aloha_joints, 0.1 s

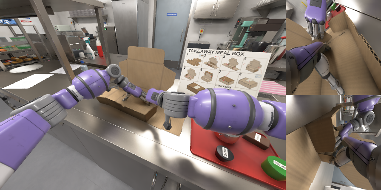R joints 116 28 -95 111 22 -58 17, 592 29 957, 76 -21 -62, 31 95 6, 0, tips 15 36 125, 22 48 125, 4 51 126, -13 47 121. L joints 99 38 -60 71 100 -74 -70, 609 153 898, 19 -3 -98, 3 100 -2, 96, tips 14 33 110, 21 -124 112, 4 -125 113, -13 -125 110. Torso joints 376. Base. Head 13 36. Camera 186 19 1272, 80 18 -58, 22 -98 0
[1.719, 0.664, -1.043, 1.233, 1.738, -1.300, -1.230, 1.00, 0.014, 0.033, 0.110, 0.021, -0.124, 0.112, 0.004, -0.125, 0.113, -0.013, -0.125, 0.110, 2.016, 0.491, -1.657, 1.946, 0.388, -1.019, 0.296, 0.00, 0.015, 0.036, 0.125, 0.022, 0.048, 0.125, 0.004, 0.051, 0.126, -0.013, 0.047, 0.121, 0.376, 0.000, 0.000, 0.000, 0.219, 0.620]

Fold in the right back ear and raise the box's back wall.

[1.702, 0.654, -1.046, 1.202, 1.741, -1.292, -1.252, 1.00, 0.017, 0.027, 0.114, 0.020, -0.122, 0.114, 0.003, -0.120, 0.116, -0.013, -0.126, 0.109, 2.011, 0.489, -1.660, 1.937, 0.408, -1.012, 0.298, 0.01, 0.019, 0.051, 0.120, 0.020, 0.041, 0.122, 0.005, 0.044, 0.123, -0.013, 0.047, 0.122, 0.375, 0.000, 0.000, 0.000, 0.220, 0.620]
